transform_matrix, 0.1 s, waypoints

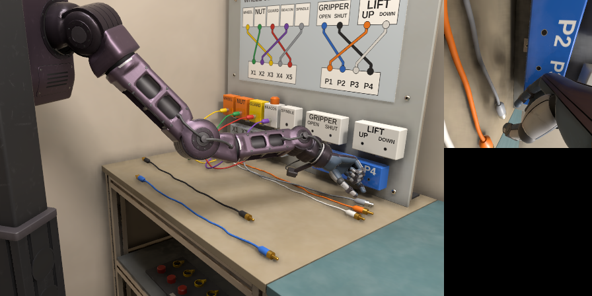R 314 -727 36, -39 -66 -64, 86 -51 0, 17, tips 12 19 104, 13 60 106, 6 36 62, -9 34 56, -18 33 50. Base. Camera -652 -627 408, 93 25 -28, 26 -97 1
matrix: 0.322 0.862 -0.392 0.314 0.554 -0.507 -0.660 -0.727 -0.768 -0.005 -0.641 0.036; gripper: 0.017; thumb: 0.012 0.019 0.104; index: 0.013 0.060 0.106; middle: 0.006 0.036 0.062; ring: -0.009 0.034 0.056; little: -0.018 0.033 0.050
base: 0.000 0.000 0.000

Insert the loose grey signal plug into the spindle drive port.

matrix: 0.261 0.915 -0.306 0.314 0.590 -0.403 -0.700 -0.735 -0.764 0.002 -0.645 0.028; thumb: 0.013 0.018 0.104; index: 0.014 0.060 0.106; middle: 0.005 0.036 0.062; ring: -0.009 0.034 0.055
base: 0.000 0.000 -0.001
